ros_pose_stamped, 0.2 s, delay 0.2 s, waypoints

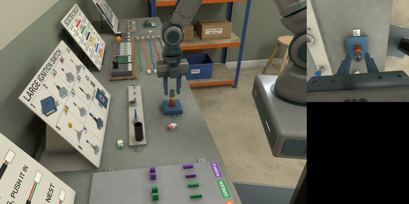R 476 -59 85, 0 0 -100, -97 -25 0, 36. Base. Camera 404 759 567, 15 -83 -54, -99 -15 -4
pose: {position: {x: 0.4760, y: -0.0587, z: 0.0847}, orientation: {x: 0.792, y: -0.611, z: -0.001, w: 0.001}}
gripper: {position: 0.0356}
base: {forward: 0.0000, left: 0.0000, turn_left: 0.000}

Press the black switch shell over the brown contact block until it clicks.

pose: {position: {x: 0.4816, y: -0.0469, z: 0.1046}, orientation: {x: 0.792, y: -0.611, z: -0.001, w: 0.001}}
gripper: {position: 0.0406}
